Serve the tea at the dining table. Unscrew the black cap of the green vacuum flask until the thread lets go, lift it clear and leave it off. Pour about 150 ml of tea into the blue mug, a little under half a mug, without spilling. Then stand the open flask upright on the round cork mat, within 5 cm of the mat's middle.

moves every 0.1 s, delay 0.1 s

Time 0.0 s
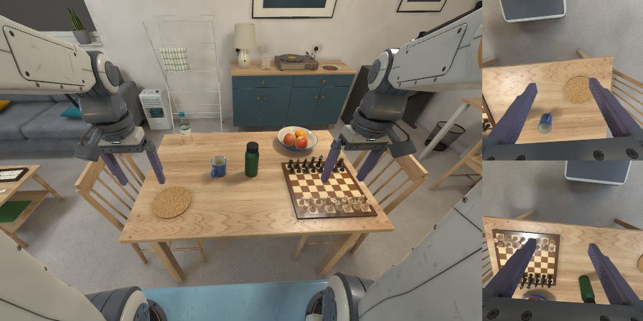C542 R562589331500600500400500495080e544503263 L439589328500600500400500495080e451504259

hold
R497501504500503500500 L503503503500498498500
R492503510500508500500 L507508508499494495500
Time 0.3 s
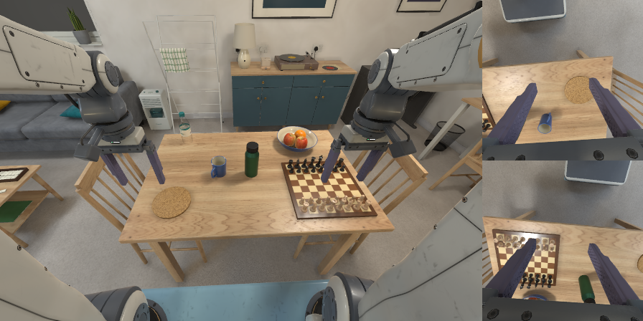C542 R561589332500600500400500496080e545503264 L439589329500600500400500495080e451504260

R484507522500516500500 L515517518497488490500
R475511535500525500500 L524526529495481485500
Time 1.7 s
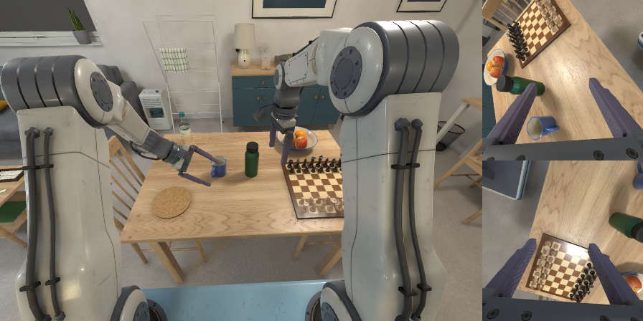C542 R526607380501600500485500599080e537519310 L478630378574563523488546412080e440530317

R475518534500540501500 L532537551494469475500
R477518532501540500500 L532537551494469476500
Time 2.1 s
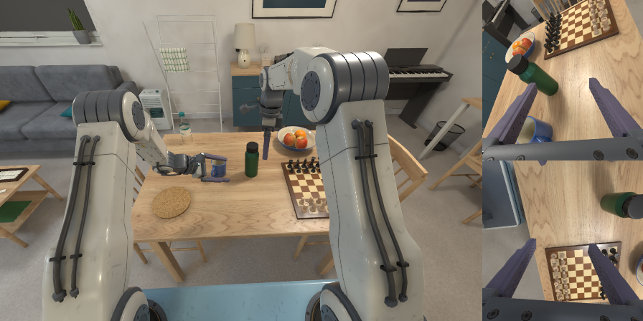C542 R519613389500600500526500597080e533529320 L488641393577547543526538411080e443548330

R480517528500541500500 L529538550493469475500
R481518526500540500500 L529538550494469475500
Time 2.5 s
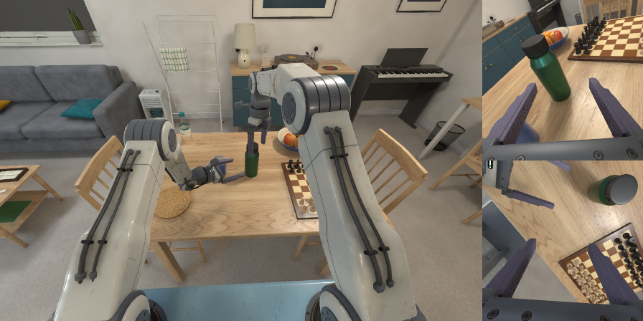C542 R513618398500600499567500575080e529540328 L497654410569530565563519425080e453568338

R487513517501532500500 L522530539495475480500
R491510512500524500500 L516522529497481485500
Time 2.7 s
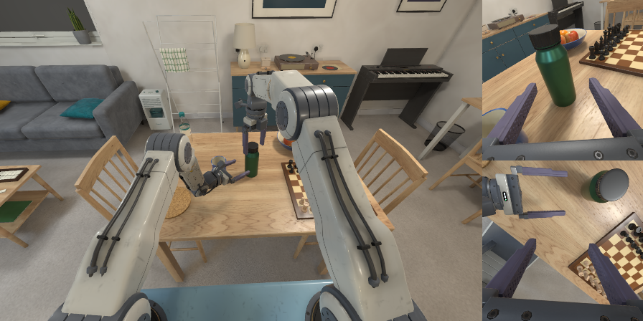C542 R510621401500600500581500559080e527545331 L501660417562525574575507435080e459578339

R494506507500514500500 L510513517498488491500
R497503504500507500500
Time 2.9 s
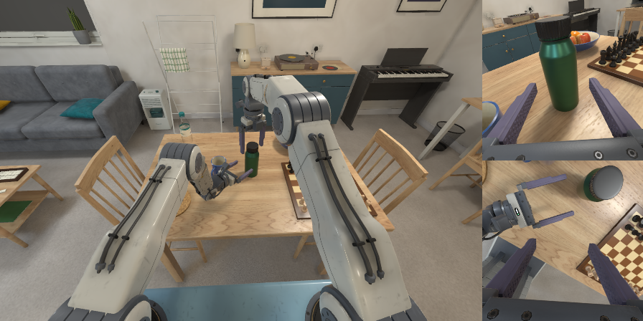C542 R509622403500600500586500551080e526547333 L503663420557522579581501441080e463583339

L502501503500497498500
hold
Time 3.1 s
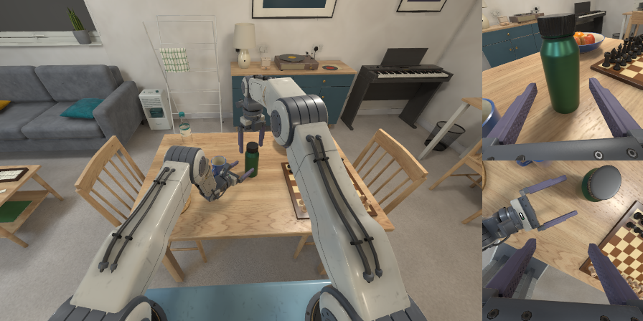C542 R509622403500600500587500549080e526548333 L504663421556521580582500443080e464584339

hold
hold
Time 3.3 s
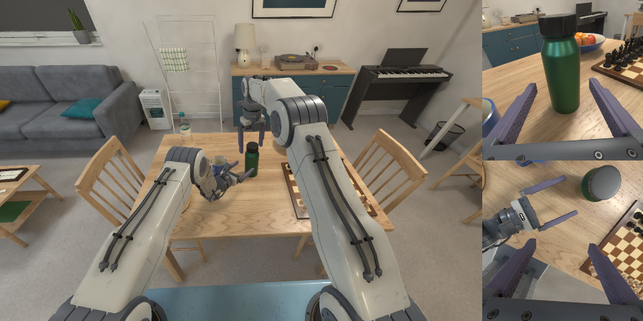C542 R509623403500600500587500548080e526548333 L504663421555521581582500443080e464584339

L503501504
L507502510
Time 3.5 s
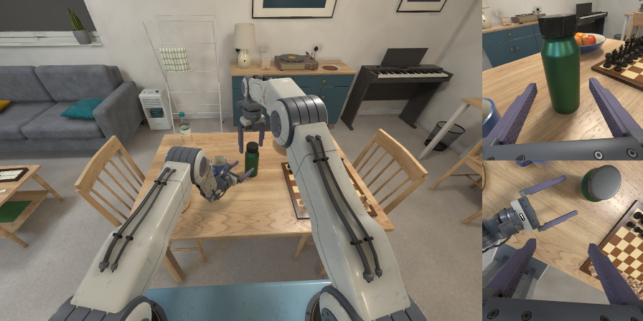C542 R509623403500600500587500549080e526548333 L504664422555521581582500443080e464584339

L513503519
L518505526
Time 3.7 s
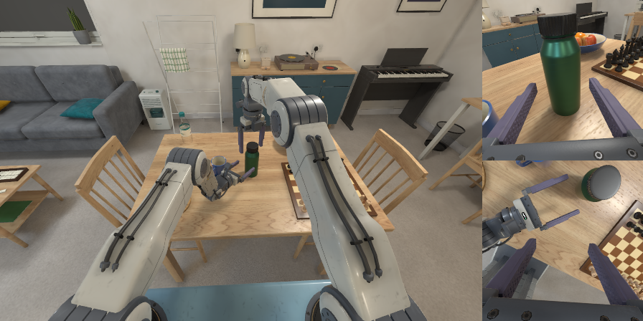C542 R509623403500600500587500549080e526548333 L506664424555521581582500443080e465586339

L522506530
L522507531
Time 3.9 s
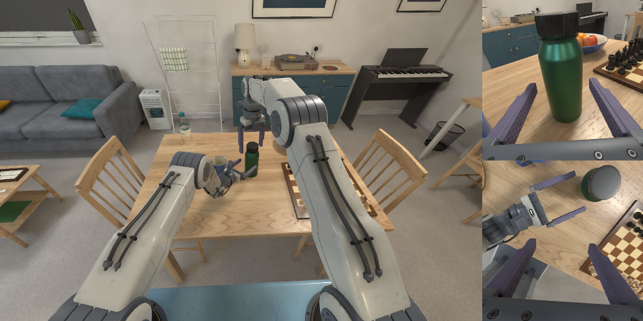C542 R509623403500600500587500549080e526548333 L510665431556521581582500443080e466591338

L520506529
L517505525
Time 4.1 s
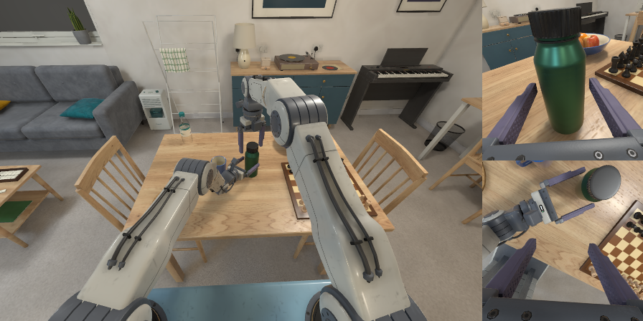C542 R509623403500600500587500549080e526548333 L513666434556521581582500443080e468596338

L513504518
L508502511
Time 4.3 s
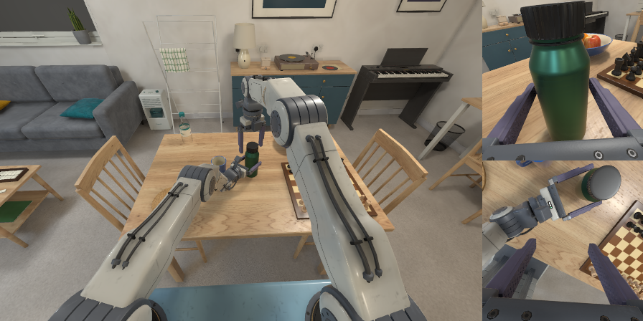C542 R509623403500600500587500549080e526548333 L515667438556521581582500443080e469602336

L504501506
hold
